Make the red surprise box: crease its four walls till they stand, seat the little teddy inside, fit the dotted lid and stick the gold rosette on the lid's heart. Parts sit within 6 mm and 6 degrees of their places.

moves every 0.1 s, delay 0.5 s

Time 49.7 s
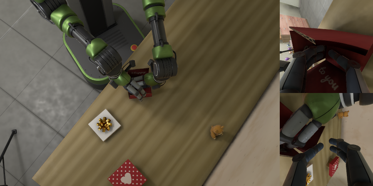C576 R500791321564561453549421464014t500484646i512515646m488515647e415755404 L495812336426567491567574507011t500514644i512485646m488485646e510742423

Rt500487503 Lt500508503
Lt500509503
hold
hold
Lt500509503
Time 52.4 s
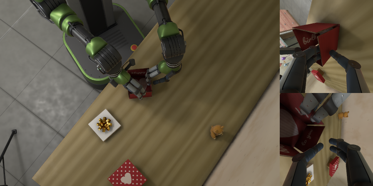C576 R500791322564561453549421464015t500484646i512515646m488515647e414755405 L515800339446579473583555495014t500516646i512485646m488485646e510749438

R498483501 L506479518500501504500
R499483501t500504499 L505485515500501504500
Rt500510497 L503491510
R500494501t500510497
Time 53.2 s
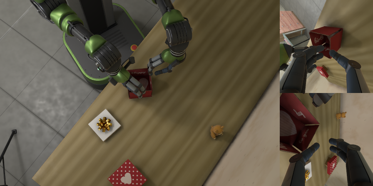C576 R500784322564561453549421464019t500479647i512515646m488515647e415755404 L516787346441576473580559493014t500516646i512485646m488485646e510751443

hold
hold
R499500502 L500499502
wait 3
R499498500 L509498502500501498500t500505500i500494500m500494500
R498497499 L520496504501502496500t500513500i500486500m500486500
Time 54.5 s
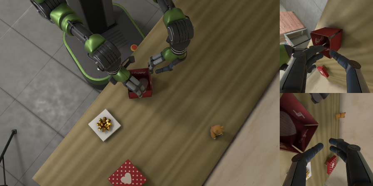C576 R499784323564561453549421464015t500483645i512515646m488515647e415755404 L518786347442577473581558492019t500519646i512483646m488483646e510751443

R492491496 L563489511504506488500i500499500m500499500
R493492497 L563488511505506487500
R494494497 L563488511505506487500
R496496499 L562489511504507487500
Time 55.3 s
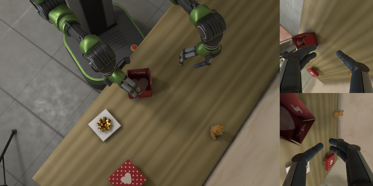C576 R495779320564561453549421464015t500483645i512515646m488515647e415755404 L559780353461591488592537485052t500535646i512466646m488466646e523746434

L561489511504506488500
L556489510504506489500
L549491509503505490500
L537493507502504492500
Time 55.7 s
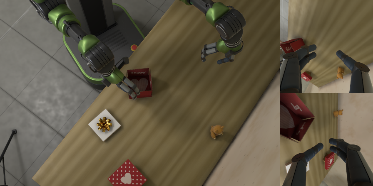C576 R494778319564561453549421464015t500483645i512515646m488515647e415755403 L578777356473596494594526479052t500535646i512466646m488466646e530742431

L525495505501502494500
L513497503
hold
hold
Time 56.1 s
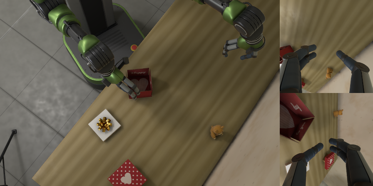C576 R494778319564561453549421464015t500483645i512515646m488515647e415755403 L599774359485599500595514473052t500535646i512466646m488466646e538737428

hold
hold
hold
hold
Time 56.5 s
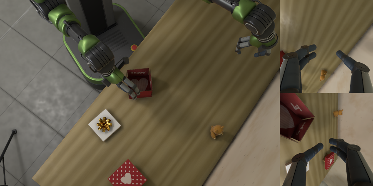C576 R494778319564561453549421464015t500483645i512515646m488515647e415755403 L608772360491600502595509471052t500535646i512466646m488466646e540736427

L498499500
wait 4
B503494500
B507484500
B512471500
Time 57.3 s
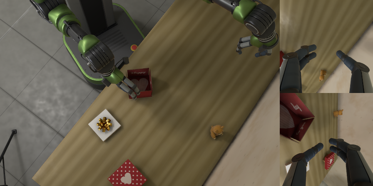C576 R494778319564561453549421464015t500483645i512515646m488515647e415755403 L608772360492600502595509471052t500535646i512466646m488466646e540736427

B517461500
B521452500
B523446500
B525442500
B526441500
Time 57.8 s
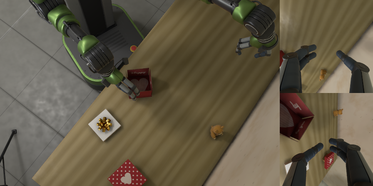C576 R492778316564561453550421464015t500483645i512515646m488515647e411755398 L606772357491600502595509471052t500535646i512466646m488466646e536736421

B525442500
B523445500
B521451500
B517460500
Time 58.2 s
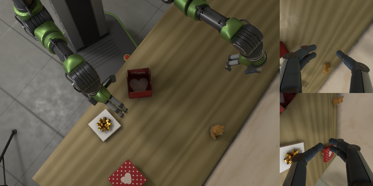C576 R477778293564561453549421464015t500483645i512515646m488515647e397755378 L590772334492600502595509471052t500535646i512466646m488466646e522736401

B513470500
B508480500
hold
hold
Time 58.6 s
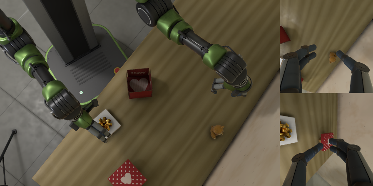C576 R464778274564561453549421464015t500483645i512515646m488515647e383755357 L577772315492600502595509471052t500535646i512466646m488466646e508736380

hold
hold
hold
hold
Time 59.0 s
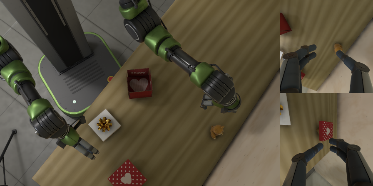C576 R456778263564561453549421464015t500483645i512515646m488515647e377755348 L570772304492600502595509471052t500535646i512466646m488466646e502736372

hold
hold
hold
hold
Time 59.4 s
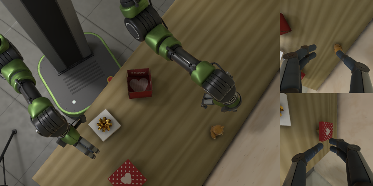C576 R457778265564561453549421464015t500483645i512515646m488515647e377755349 L571772306491600502595509471052t500535646i512466646m488466646e503736372

hold
hold
hold
R499501501 L499501501
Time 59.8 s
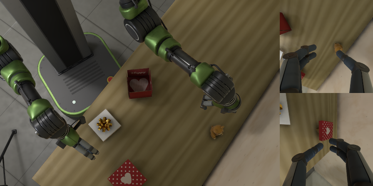C576 R457778264564561453549421464015t500483645i512515646m488515647e377755348 L570772305492600502595509471052t500535646i512466646m488466646e502736372

R499507501e501508499 L499507501e501507499
R499516501e501517499 L499516501e501516499
R499526501e501525499 L499525501e501524499
R499532500e500527500 L499531500e500527500
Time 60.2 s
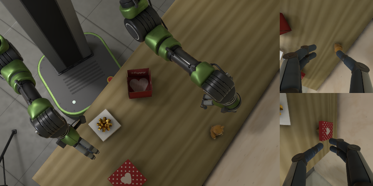C576 R457778264564561453549421464015t500483645i512515646m488515647e377755348 L570772305492600502595509471052t500535646i512466646m488466646e502736372

R499531500e500527500 L499531500e500527500
R499529501e500526499 L499529501e500526500
R499525501e501526499 L499525501e501525499
R499523501e501526498 L499522501e501525499
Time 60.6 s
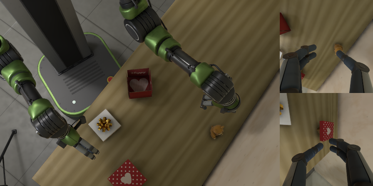C576 R457783264564561453549421464015t500483645i512515646m488515647e377759349 L570777305491600502595509471052t500535646i512466646m488466646e502740372

R499518501e502526497 L499517501e502524498
R500510500
hold
hold
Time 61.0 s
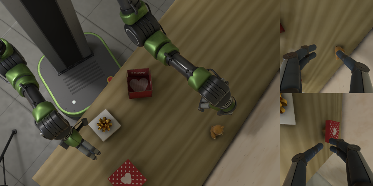C576 R457794264564561453549421464015t500483645i512515646m488515647e377768349 L570788305491600502595509471052t500535646i512466646m488466646e502749372

L499500501
hold
R499500501
hold
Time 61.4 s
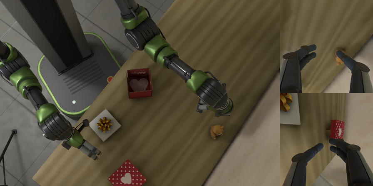C576 R457798264564561453549421464015t500483645i512515646m488515647e377775348 L570792305492600502595509471052t500535646i512466646m488466646e502756372

L501496497
L504490492501500500500
L509483486
L515478481
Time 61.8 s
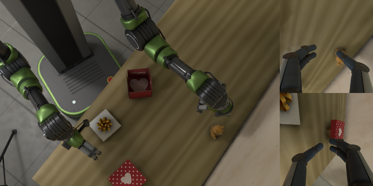C576 R457798264564561453549421464015t500483645i512515646m488515647e377775348 L570792305492600502595509471052t500535646i512466646m488466646e502756372

L520481475
L523488469499499500500
L521500469
L516512473499500499500
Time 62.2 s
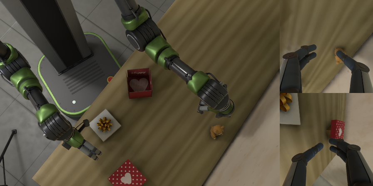C576 R457798264564561453549421464015t500483645i512515646m488515647e377775348 L572790303491600503595509471052t500535646i512466646m488466646e504753370

L509518482
L504517490
L501511496
L499506500
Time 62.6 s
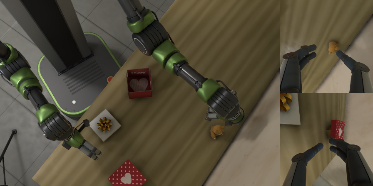C576 R457798264564561453549421464015t500483645i512515646m488515647e377775348 L579786293491600503595509472052t500535646i512466646m488466646e511742361

L498502501500500500500
hold
hold
L499499501
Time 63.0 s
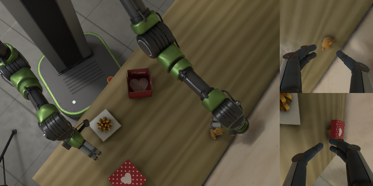C576 R457798264564561453549421464015t500483645i512515646m488515647e377775349 L582791288492600502595509471052t500535646i512466646m488466646e513738358

hold
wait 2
L499500501
L499506501
L499514501500499500500
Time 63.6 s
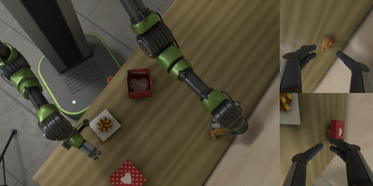C576 R457798264564561453549421464015t500483645i512515646m488515647e377775348 L582792288492600503595509471052t500535646i512466646m488466646e513738358

L499521501500498500500
L499525501500497500500
L499522501
L499517502500498500500
L499509501
hold
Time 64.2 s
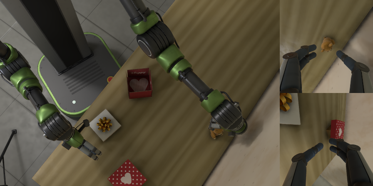C576 R457798264564561453549421464015t500483645i512515646m488515647e377775348 L582796288491600503596509472052t500535646i512466646m488466646e513737358

L499500501
hold
hold
hold
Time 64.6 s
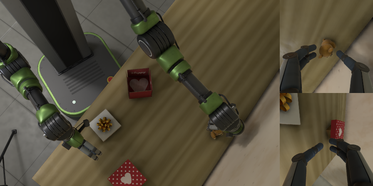C576 R457798264564561453549421464015t500483645i512515646m488515647e377775348 L582803288491600503596509475052t500535646i512466646m488466646e514737357

Lt500496500i500504500m500504500
Lt500495500i500505500m500505500
Lt500495500
Lt500495500i500505500m500505500
Lt500495500i500505500m500505500
Lt500495500i500505500m500505500
Lt500495500i500505500m500505500
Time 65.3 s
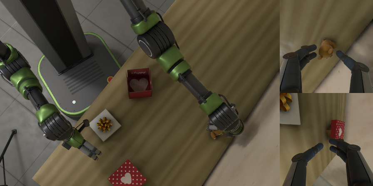C576 R457798264564561453549421464015t500483645i512515646m488515647e377775349 L582803288491600503596509475047t500533646i512469646m488469646e514737357

Lt500495500i500505500m500505500
Lt500497500i500505500m500505500
Lt500497499i500501500m500501500
Lt500494498i500503499m500503499
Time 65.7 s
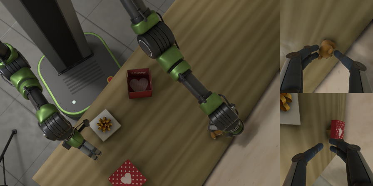C576 R457798264564561453549421464015t500483645i512515646m488515647e377775349 L582803288491600503596509475034t500526646i512475646m488475646e514737357

Lt500492497i500504498m500504498
Lt500493498m500505498
Lt500493498i500506498m500506498
Li500506499m500506499
hold
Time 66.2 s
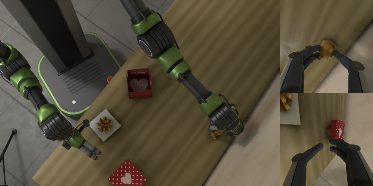C576 R457798264564561453549421464015t500483645i512515646m488515647e377775348 L582803288491600503596509475031t500525646i512477647m488476647e514737357

hold
R502498498502503499500t500491500i500509500m500509500 L499492501
R506496494504506497500t500483500i500517500m500517500 L498484501
R511493490508512495500t500476500i500524500m500524500 L495474502
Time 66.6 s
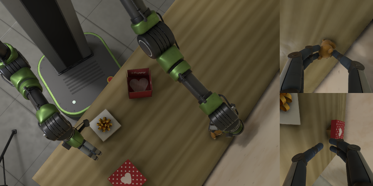C576 R457798264564561453549421464015t500483645i512515646m488515647e377775348 L582803288491600503596509475029t500523645i512477646m488477646e514737357

R515492486511515493500t500474500i500527500m500527500 L490468505
R516491485513518493500t500473500i500528500m500528500 L480468510501501500500
R517492485513519493500t500472500i500528500m500528500 L470472515501502501500
R516493486514519494500t500473499i500528499m500524500 L462477520502503502500
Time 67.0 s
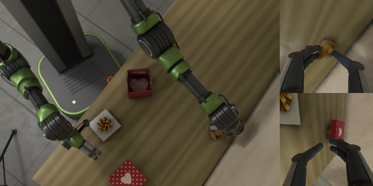C576 R457798264563561453548421462023t500479646i512519646m488519647e378774347 L582802288491600503596509475029t500523645i512477647m488477647e513737357

R515496488515519495500t500481499i500519499 L457480524501504502500
R513498490515519495500m500511499 L454483526501504502500
R511500492515520496500i500503500 L453485527501505502500
R509500494514520496500 L453486528501505501500
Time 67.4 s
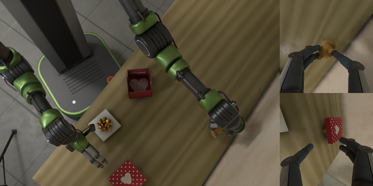C576 R463795258558563449532424443094t500444646i512555647m488555648e384773341 L576791291491600503596509474029t500523645i512477647m488477647e509743360

R508500495514520496500 L453487529500505501500
R507499496514519495500 L453488529500504501500
R506498497514519495500 L454488529500505500500
R506496497514519494500 L455487529500505500500
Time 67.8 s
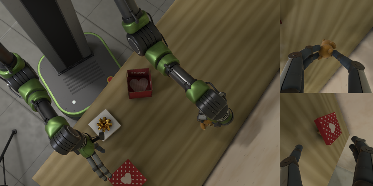C576 R468795254550569448512435425126t500425645i512574646m488573647e389771334 L562785299490599504595511469029t500523645i512477647m488477647e500754368

R506494496514520494500 L455486530499506500500
R507493496515520494500 L456484530499506500500
R509492495515519495500 L456483530500507500500
R511491494515519495500 L456484530501508501500
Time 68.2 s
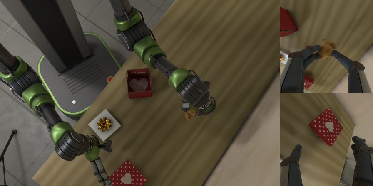C576 R470795253543574449493446416126t500425645i512574646m488574647e392769330 L548782307490599504593511465029t500523645i512477647m488477647e491762376

R513491492515519495500 L455486529501509501500
R515492490515519494500 L454489528501510501500
R518492487515519494500 L453492528500510500500
R522493484514519494500 L454495528500510500500
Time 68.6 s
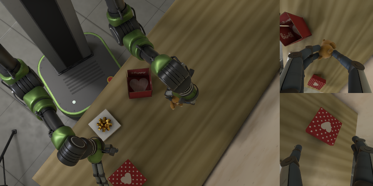C576 R472794251536580453469462413126t500425645i512574646m488574647e395767326 L533777317491600503590510458029t500523645i512477647m488477647e483768385

R525495481513518495500 L456498527500510499500
R524502482511516496500 L463502523500508499500
R520509484509513496500 L472506518500507500500
R513515490506508497500 L482509512
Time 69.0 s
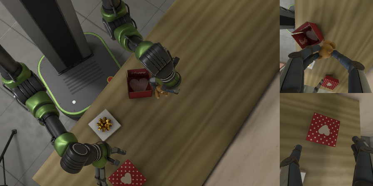C576 R477791248532586460448480417126t500425645i512574646m488574647e399764320 L518772327491599505586510449029t500523645i512477647m488477647e476772393

R506516495503504498500 L490510506
R502511498 L496507503
hold
hold
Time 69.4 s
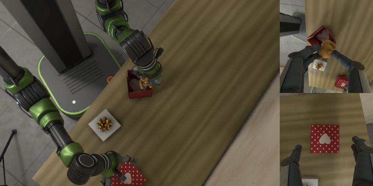C576 R485791242529590467431496428126t500425645i512574646m488574647e405758313 L504772336493600505580509440029t500523645i512477647m488477647e469774403

R499500501
hold
hold
hold
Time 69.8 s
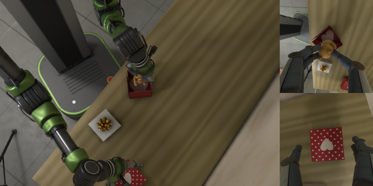C576 R488796240529591469427500431126t500425645i512574646m488574647e406757312 L501775338493600506578509438029t500523645i512477647m488477647e468775407

R500506501 L499507499499501499500
R500514501 L498516498
R500522501 L498529499
R499524501500501500500 L498537500
R499522501 L499543501
R499517501 L499544501
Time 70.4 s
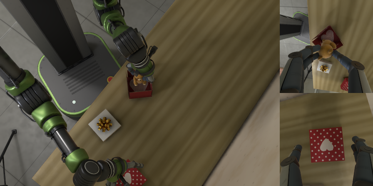C576 R488796240529591469427500431126t500425645i512574646m488574647e405757312 L501775338493600506578509438029t500523645i512477647m488477647e468775407

R500510501 L499541501
L499537501t500494499i500506498m500506498
L499528501
L500520501
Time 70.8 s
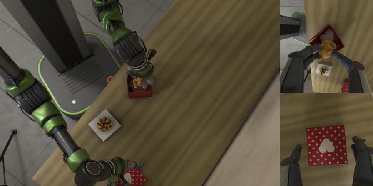C576 R488803240529591469427500432126t500425645i512574646m488574647e405758313 L501785337493600505578509437029t500523645i512477647m488477647e465775414

hold
hold
hold
hold
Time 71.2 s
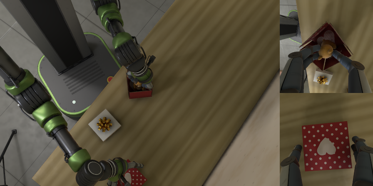C576 R488807240529591469427500432126t500425645i512574646m488574647e405758313 L500799337493600505578509437029t500524645i512477646m488477646e462775421

hold
hold
R499499500 L499500501
hold
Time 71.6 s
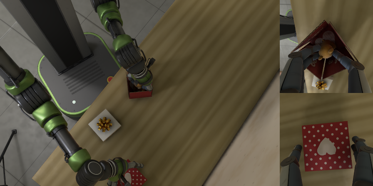C576 R488807240529591469427500432126t500425645i512574646m488574647e405758313 L500803337494600505578508437029t500524646i512477646m488477646e462775422

hold
Rt500505500i500495500m500495500 Lt500497499i500503499m500503499
Lt500500501i500501500m500501500
Rt500505500i500495500m500495500 Lt500502500i500498500m500498500
Rt500505500i500495500m500496500 Lt500503500i500497500m500497500
Rt500505500i500495500m500495500 Li500497500m500497500
Rt500505500i500495500m500496500
Rt500505500i500496500m500496500 Lt500502500
Rt500505500i500496500m500496500 Li500499500m500499500
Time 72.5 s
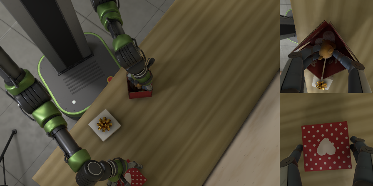C576 R488807240529591469427500432121t500430646i512568647m488569647e405758313 L500803337494600505578508437032t500526646i512476646m488476646e462775422

Rt500499500i500501500m500496500 Lt500501499
Rt500501500i500499500m500499500
Rt500506501i500496501m500498501
Rt500509502i500494501m500497501
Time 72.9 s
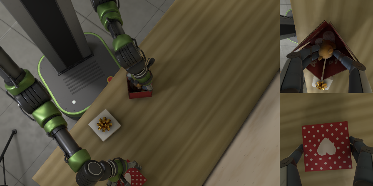C576 R488807240529591469427500432110t500436646i512563647m488563647e405758313 L500803337493600505578508437037t500528646i512474646m488474646e462775422

Rm500496501
Rt500507501i500493501m500494501
Rt500506501
Rm500494501
hold
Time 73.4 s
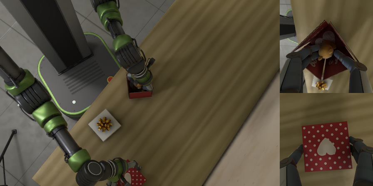C576 R488807240529591469427500432107t500438646i512562647m488563647e405758313 L500803337493600505578508437038t500529645i512473646m488473646e462775422

hold
R499488501 L499494500
R500478501 L499488500
R501467505499501500500 L500478500
R503463512499502501500 L500470501
R505467528499505501500 L502465501500499500500
R508474543498507502500 L504465502500498501500
R510482557498509502500 L510470502500496502500
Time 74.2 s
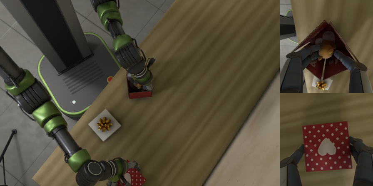C576 R488805240529591469427500432105t500439646i512561647m488562647e405758313 L500802337493600505578508437038t500529645i512473646m488473646e462775421

R510483564498511502500 L516477502499493504500
R510485567498512502500 L525484503499490505500
R509486568499512502500 L532489504499488506500
R510488568499512502500 L537495506499487507500
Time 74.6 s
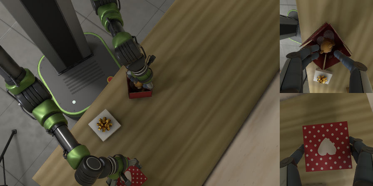C576 R489794245527591467425499434105t500439646i512561647m488562647e405760318 L501792337494600505578508438038t500529645i512473646m488473646e464775417

R510490568500512503500 L540500506499486508500
R511491568500513503500 L540506507499486508500
R510491568500514503500 L539510507499486508500
R510491568499514501500 L536514507500486507500
